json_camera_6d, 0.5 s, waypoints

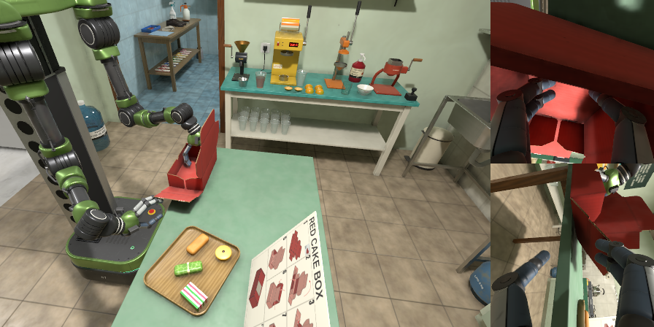R -333 173 977, 68 -33 65, 12 -83 -55, 68, tips 0 -43 145, 12 42 146, -12 42 146. L -226 -2 1185, -9 95 31, 99 7 7, 50, tips 0 34 146, 12 -33 146, -12 -33 146. Base. Camera 1534, 4 -79 -61
{"right": {"position": [-0.333, 0.173, 0.977], "rotation": [-0.720, -0.456, 0.523, 0.124, -0.826, -0.550], "gripper": 0.068, "thumb": [0.000, -0.043, 0.145], "index": [0.012, 0.042, 0.146], "middle": [-0.012, 0.042, 0.146]}, "left": {"position": [-0.226, -0.002, 1.185], "rotation": [-0.042, -0.316, 0.948, 0.995, 0.074, 0.069], "gripper": 0.050, "thumb": [0.000, 0.034, 0.146], "index": [0.012, -0.033, 0.146], "middle": [-0.012, -0.033, 0.146]}, "base": [0.000, 0.000, 0.000]}

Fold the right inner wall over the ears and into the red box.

{"right": {"position": [-0.319, 0.119, 0.974], "rotation": [-0.727, -0.452, 0.517, 0.124, -0.827, -0.549], "gripper": 0.070, "thumb": [0.000, -0.043, 0.145], "index": [0.012, 0.042, 0.146], "middle": [-0.012, 0.042, 0.146]}, "left": {"position": [-0.227, 0.007, 1.192], "rotation": [-0.042, -0.316, 0.948, 0.995, 0.072, 0.068], "gripper": 0.050, "thumb": [0.000, 0.034, 0.146], "index": [0.012, -0.032, 0.146], "middle": [-0.012, -0.033, 0.146]}, "base": [0.000, 0.000, 0.000]}
